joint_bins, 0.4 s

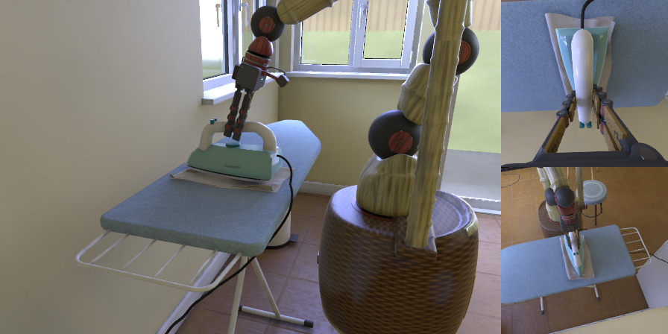R joints -11 -26 24 120 -5 43 14, 434 60 1014, 31 0 -95, 1 100 0, 28. Torso joints 84. Camera 76 984 1254, 31 -89 -33, -95 -32 0

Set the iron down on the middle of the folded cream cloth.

128 128 130 129 128 124 129 0 128
